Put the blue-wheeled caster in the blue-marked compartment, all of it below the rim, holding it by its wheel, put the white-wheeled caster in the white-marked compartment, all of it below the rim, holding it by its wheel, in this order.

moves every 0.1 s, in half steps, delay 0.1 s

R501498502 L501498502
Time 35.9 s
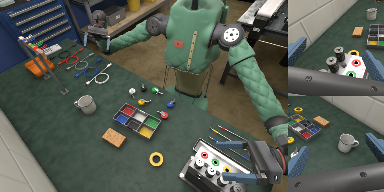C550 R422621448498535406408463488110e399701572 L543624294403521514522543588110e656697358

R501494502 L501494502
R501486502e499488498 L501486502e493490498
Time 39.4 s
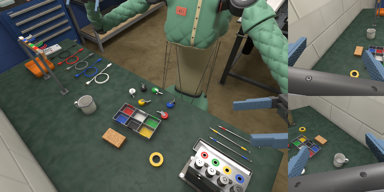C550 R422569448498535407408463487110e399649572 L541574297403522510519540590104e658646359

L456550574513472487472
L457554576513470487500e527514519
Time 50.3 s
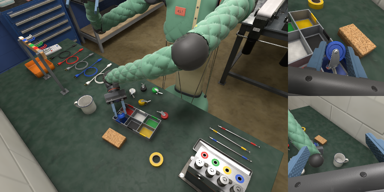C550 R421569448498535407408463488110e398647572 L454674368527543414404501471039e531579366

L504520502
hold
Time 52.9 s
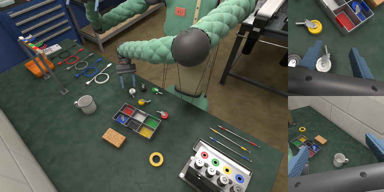C550 R421569448499535406408463487110e398647572 L462668416506572431401494485055e532575365

L508512534
L507502512503500500500
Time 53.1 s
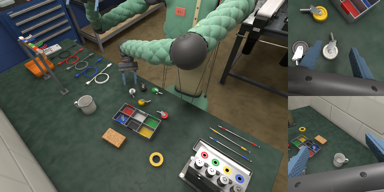C550 R421569448499535406408463488110e398647572 L464671423503576435401493488055e530578366

hold
hold
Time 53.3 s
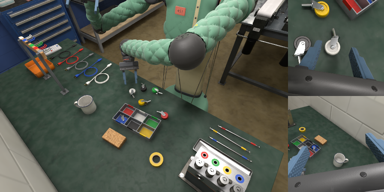C550 R421569448498535406408463488110e399647572 L464671425502576435401492488055e530578367

L502514496
L501532492
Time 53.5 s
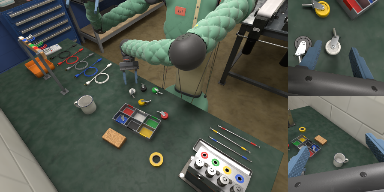C550 R421569448498535407408463488110e398647572 L464671425502576436401493487055e530579366

L500550487
L501554484
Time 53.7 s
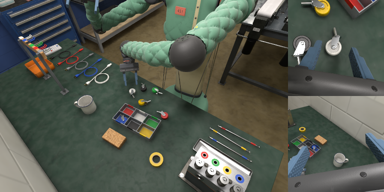C550 R421569448498535406408463488110e398647572 L464675424503577436401493487055e530580366

L503546488
L503530490
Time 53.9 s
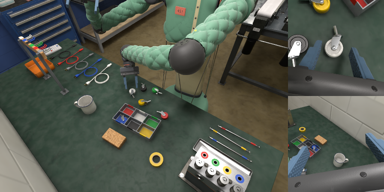C550 R421569448498535407408463488110e398647572 L464681422503576436401493487055e530584366

L502514496
hold
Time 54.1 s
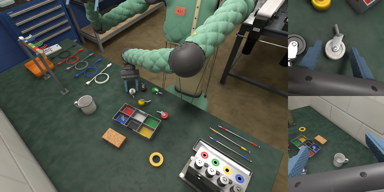C550 R421569448498535407408463488110e398647572 L464685421503576436401493487055e530587366

hold
hold
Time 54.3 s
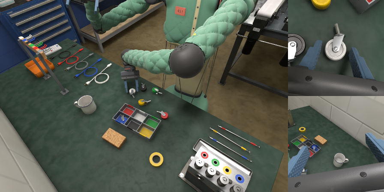C550 R421569448498535406408463488110e398647572 L464685421503576436401493487055e530587366

L503496500500500500460
L503496500500500500460
L503498500500500500460
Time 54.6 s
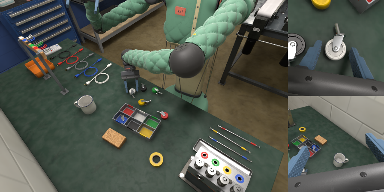C550 R421569448499535406408463488110e398647572 L464685421503576436401493487053e530587366

L503498500500500500490
L503498500500500500490
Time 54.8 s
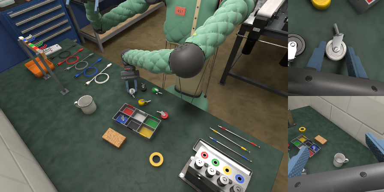C550 R421569448498535406408463488110e398647572 L464685421503576436401493487039e530587366

L503498500498500501490
hold
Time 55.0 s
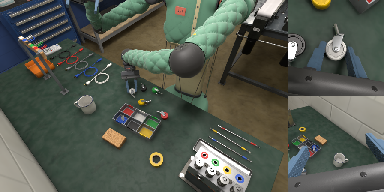C550 R421569448498535406408463488110e398647572 L464685421503576436401493488039e530587366

hold
hold
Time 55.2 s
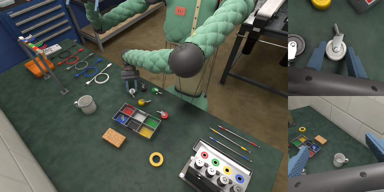C550 R421569448498535406408463488110e398647572 L464685421502576435401492488039e530587366

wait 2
L501496502514502492500e508502494
L501492502525506483500
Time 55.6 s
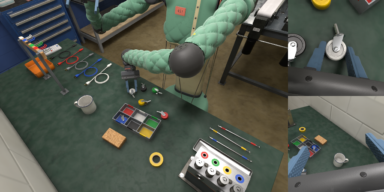C550 R421569448498535406408463488110e398647572 L464685421502576435401493488039e530587366

L503482500530506477500
L503470500529506478500
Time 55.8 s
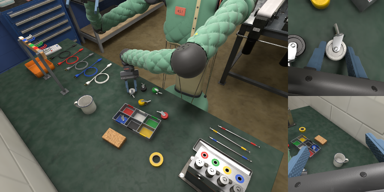C550 R421569448499535406408463488110e398647572 L464685421507582444401502490039e534586363

L503456500519502485500
L503444498506496495500
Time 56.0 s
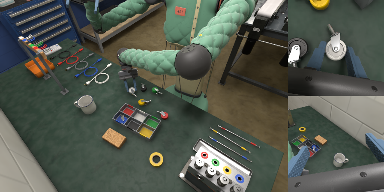C550 R421569448498535407408463488110e398647572 L464682421512586450401509492039e536586362

L506430488501490502500
L508424471502484503500
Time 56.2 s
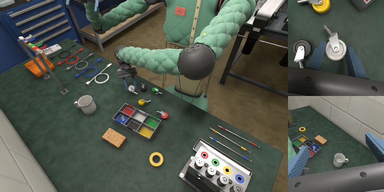C550 R421569448498535406408463488110e398647572 L464675421514587453401511490039e538582360

L515440443507482502500e552470465
L520462424509482506500
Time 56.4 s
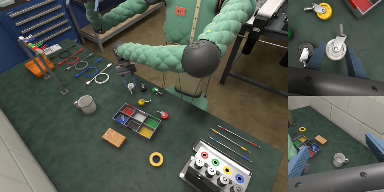C550 R421569448499535406408463487110e398647572 L464669418515588455402510486039e541580359

L523482412510482507500
L522494410513482507500
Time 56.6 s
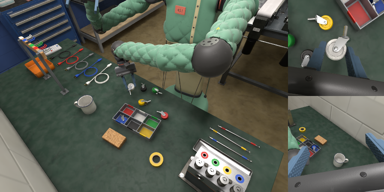C550 R421569448498535406408463488110e399647572 L466665410517590459403509480039e548577354

L521498409517482509500
L522504410519482511500
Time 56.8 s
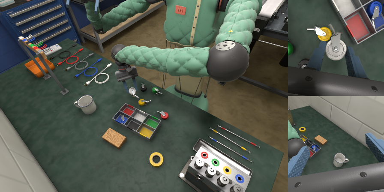C550 R421569448498535407408463488110e399648572 L468665401517592465404508474039e557578349

L523508409521482514500
L521508416521484517500
